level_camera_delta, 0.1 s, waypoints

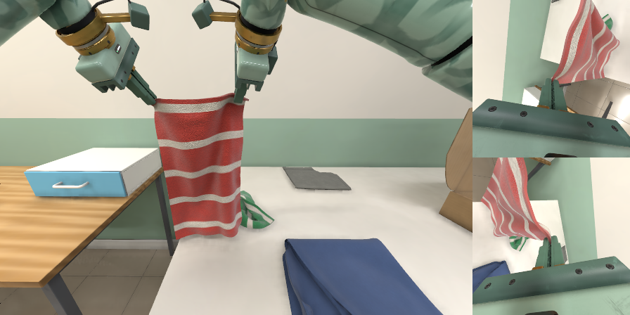R 6 -9 393, -19 66 73, -1 -74 67, 3. L -201 -5 388, 19 67 72, 0 73 -68, 3. Base. Head 0 20. Camera 429, 0 34 94, 100 0 0

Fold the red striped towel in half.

R500516484504500500498 L499516484505500500497 B500500500 E500501
